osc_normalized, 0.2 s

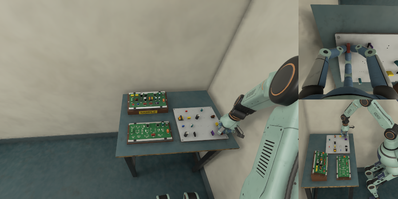R 384 -267 17, 0 1 -100, 49 87 0, 10, tips 0 -13 146, 12 7 147, -10 6 147. Base. Camera 55 204 685, 68 -5 -73, -7 -100 0

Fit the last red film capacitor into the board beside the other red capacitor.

[0.000, 0.000, 0.000, 0.000, 0.000, 0.000, 1.00, 0.000, -0.012, -0.005, 0.007, 0.001, -0.004, -0.011, 0.004, -0.007, 0.000, 0.000, 0.000]
